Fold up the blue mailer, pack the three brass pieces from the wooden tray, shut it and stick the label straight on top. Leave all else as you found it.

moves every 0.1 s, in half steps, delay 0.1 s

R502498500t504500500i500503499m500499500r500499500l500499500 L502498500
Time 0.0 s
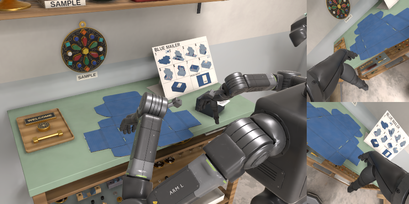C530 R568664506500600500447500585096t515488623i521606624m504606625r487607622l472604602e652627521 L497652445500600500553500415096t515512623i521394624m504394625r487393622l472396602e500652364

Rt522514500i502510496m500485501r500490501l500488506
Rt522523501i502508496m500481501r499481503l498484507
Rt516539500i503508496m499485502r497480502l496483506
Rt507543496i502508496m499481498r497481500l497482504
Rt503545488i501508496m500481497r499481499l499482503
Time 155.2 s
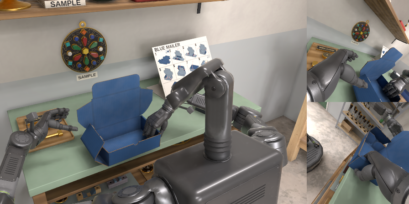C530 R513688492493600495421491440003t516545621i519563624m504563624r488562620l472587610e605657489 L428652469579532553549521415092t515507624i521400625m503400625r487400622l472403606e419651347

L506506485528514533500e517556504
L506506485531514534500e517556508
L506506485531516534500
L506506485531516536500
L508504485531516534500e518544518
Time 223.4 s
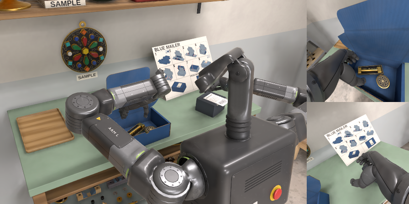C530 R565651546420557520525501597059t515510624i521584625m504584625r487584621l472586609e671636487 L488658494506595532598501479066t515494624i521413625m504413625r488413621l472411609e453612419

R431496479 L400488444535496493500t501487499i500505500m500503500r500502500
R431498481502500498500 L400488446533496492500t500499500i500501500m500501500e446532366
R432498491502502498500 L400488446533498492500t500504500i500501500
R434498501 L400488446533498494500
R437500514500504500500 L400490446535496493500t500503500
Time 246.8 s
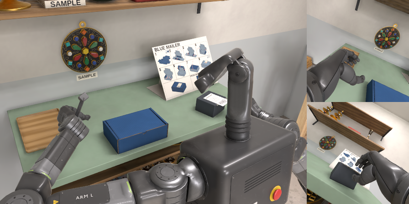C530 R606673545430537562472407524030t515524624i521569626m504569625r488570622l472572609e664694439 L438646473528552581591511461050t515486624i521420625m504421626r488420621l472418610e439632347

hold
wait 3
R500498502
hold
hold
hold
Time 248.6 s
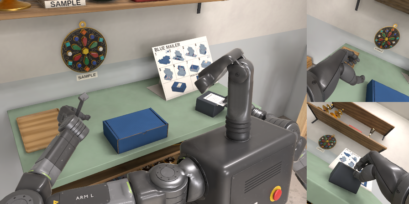C530 R600673551431537561472407525003t515537624i521554626m504555625r488556622l472556609e664693446 L438647473528552581591511461050t515486624i521420625m504421626r488420621l472418610e439633347

Rt500505500i500498499m500495500r500495500 L502498502497506508500
R498498500t500502499i500495498m500499499r500494500l500496500 L502498502494514517500
R496484502t501508497i500492497m501499498r500494500l500496500 L504498503492522529500
R493466505t501513495i499490497m501498498r500498499 L504498503489528538500
R493446507t502516494i499491497m500497499r500497499e538456525 L507496505488534544500
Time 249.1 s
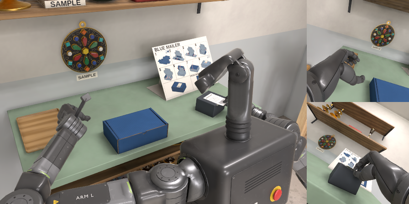C530 R599670551431537562472407524000t515538624i521550625m504552624r487550622l472550610e665691447 L439647474528561574582524448050t515486624i521420625m504421626r488420621l472418610e439632347

R491440507e546444528 L507496505487532542500
R495456505e533458520 L504496503491522527500
R498480500m500497499r501498499 L502498500496510513500
Rm501496498
hold
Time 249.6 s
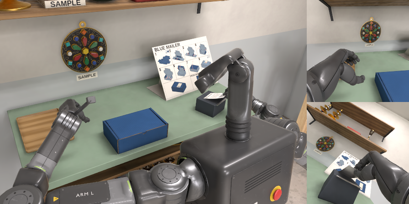C530 R598662552431538561472407525000t515540624i521550626m504552625r488546621l473549609e672684451 L440647474526571565566536434050t515486624i521420625m504421626r488420621l472418610e439630348

hold
hold
hold
L500500500
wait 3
R502470498e521472505
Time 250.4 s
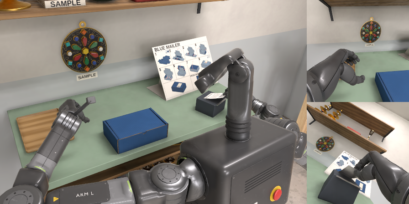C530 R598662552431537561472407525000t515540624i521550626m505552625r488546621l473549609e672684451 L440647474526571565567536434050t515486624i521420625m504421626r488420621l472418610e439630348

R503440494e536448512
R503422492500500500500 L500498498
R497424490
R472430484500502502500 L500498498500500502500
R447442477500506502500 L500498500499502504500
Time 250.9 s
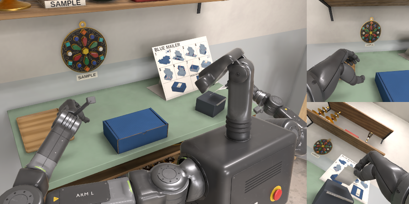C530 R598648551431538562472407525000t515540624i521550626m505552625r488546621l473549609e679673453 L440647474526571565567536434050t515486624i521420625m504421626r488420621l472418610e439630348

R444464475t502512496m500496498r500501500 L500498500497506508500
R455486482500504500500 L500498502497508510500
R466498486502504500500 L504498501498510512500
R468496488 L504498501496510513500
R468496488502502500500 L504498499496510513500
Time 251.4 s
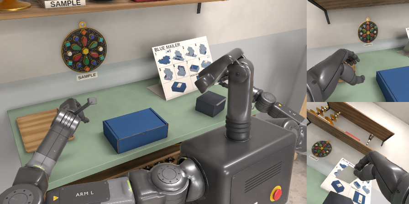C530 R586642546433537565474407525000t515540624i521550626m504552625r488547621l473549609e680666459 L440647474524575562558540429050t515486624i521420625m504421626r488420621l472418610e438630349

R468500490500504500500e503476522 L502498500496510513500
R464500488500506500500e514436532 L502498502496510513500
R439494478500506502500e514376565 L504498503493518523500
R405490466502506502500m500495497e488332608 L508498503490526534500
R383492457502508502500 L508498503487532542500
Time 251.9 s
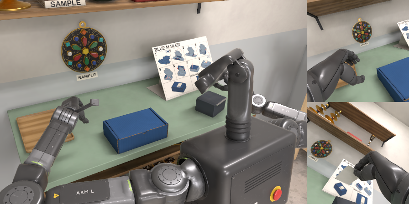C530 R575641542435536567475407526000t515540624i521550626m504552625r488547621l473549609e682654466 L441647475519581556544543422050t515486624i521420625m504421626r488420621l472418610e438629350

R381494457502510502500e398344648 L506500503485532542500
R383496457502512502500e368392636 L509498505486534544500e496500515
R385500454502512502500e354444620 L511498505486534544500e495488525
R390504448500510502500e350488600 L513498506486536544500e496484529
R396510443500510502500e345514583 L515500506486536544500e494482529
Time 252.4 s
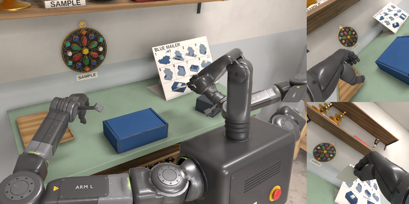C530 R546641532441534573479406526000t515540624i521550626m504551624r488547621l473549609e658622499 L442648475501591542503542409050t515486624i521420625m504421626r488420621l472418610e437627355

R404512442502510502500e347516566 L517500508483536542500
R407516439502508500500e341518547 L519502510481536541500
R411520437502506500500e345520530 L522506517477538537500
R413522435502506502500e349536516 L527508525472536532500
R415522434502506502500e363568502 L535514540465532523500
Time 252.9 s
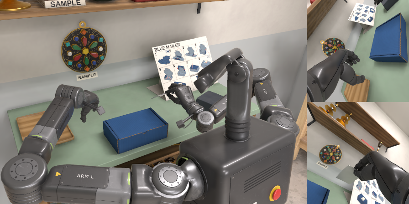C530 R520646515446533577481406527000t515540624i521550626m504551624r488547621l473549609e611627515 L446650479479594527460517410050t515486624i521420625m504421626r488420621l472418610e436621369

R415522434502506502500e380594489 L541518553457528512500
R417524436502506502500e390608476 L549524564450522500500
R419524438502506502500e398608463 L551526570447516493500
R424522439502506502500e409600453 L551526566450514490500
R435516446502506502500e427586451 L546522557457512492500
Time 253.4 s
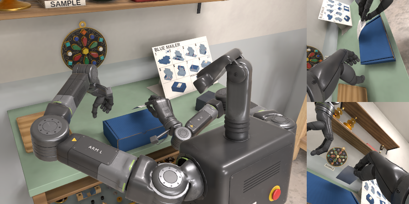C530 R499652500451532581484405527000t515540624i521550626m504551624r488547621l473549609e584652508 L457656493481598491443481420050t515486624i521420625m504421626r488420621l472418610e444615404

R459508465e457554465 L529512535473506495500
R484502484 L516504514
hold
L502498498
hold
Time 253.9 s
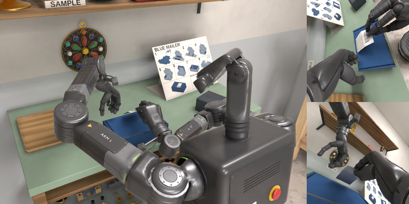C530 R493654495452531582484405526000t515540624i521550626m504551624r488547621l473549609e578659503 L461658497483596479440473425050t515486624i521420625m504421626r488420621l472418610e449615414

hold
hold
R504498499 L504496499
R506498499
hold
hold
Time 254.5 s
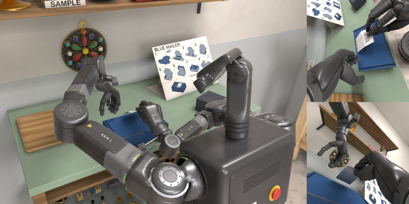C530 R494654495452531582484405526000t515540624i521550626m504551624r488547621l473549609e579659504 L461658497483596480440473425050t515486624i521420625m504421626r488420621l472418610e449615414

R502498500
Rt501512496m501494497
R502506500
R502526500498500500500e511532491
R503544496496500499500e518556484
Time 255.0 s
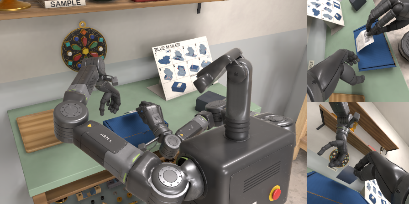C530 R494656495452531582484405527000t515540624i521550626m505551624r488547621l473549609e579661503 L461658497483596480440473425050t515486624i521420625m504421626r488420621l472418610e449615414

R507548491496500497500e520564479
R509542489496498497500e519558477
R508536487494498497500e519554477
R509526489494500497500e515544478
hold
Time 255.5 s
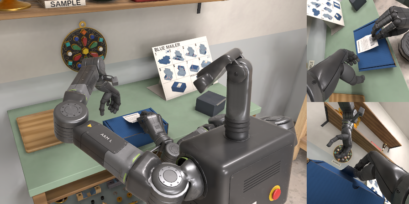C530 R495667493452537580481407532000t515540624i521550626m505551624r488547621l473549609e584675497 L461658497483596480440473425050t515486624i521420625m504421626r488420621l472418610e449615414

hold
hold
hold
hold
hold
R502498498
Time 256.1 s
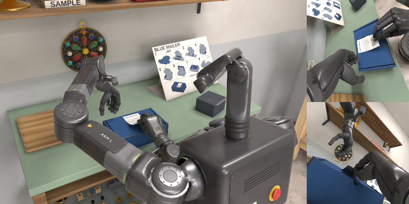C530 R495667493453537580481407532000t515540624i521550626m505551624r488547621l473549609e584676497 L461658497483596480440473425050t515486624i521420625m504421626r488420621l472418610e449615414

hold
Rt502513496i500493498
hold
hold
hold
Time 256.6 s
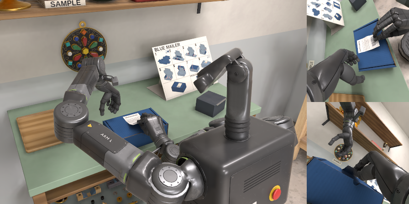C530 R495667493453537580481407532000t515540624i522550626m505551624r488547621l473549609e584676497 L461658497483596480440473425050t515486624i521420625m504421626r488420621l472418610e449615414

R501498494500496500500 L524504513
R501498492502494498500 L546508528
R501498492502494498500 L561512538
L559512537
L555518533
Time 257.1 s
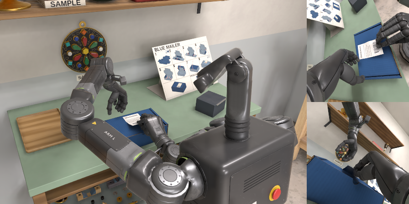C530 R495667492451537579479407531000t515539625i522550626m505550624r488547621l473549609e585676497 L471661504483596479440473425050t515486624i521420625m504421626r488420621l472418610e454616421

L548524528e527504535
L533532518e517508522
Rt502514495 L517534506
L506528499
L502518498
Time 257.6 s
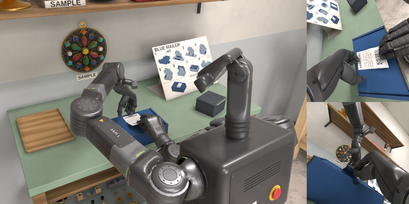C530 R495667492451537579479407531000t515539625i522550626m505550624r488547621l473549609e585676497 L478668508483596480440473425050t515486624i521421625m504421626r488420621l472418610e457618425

L500508498
hold
hold
R502496500t501507498i499497499m500498499
Rt500499500i500501500m500499500 Li499497501m501498500
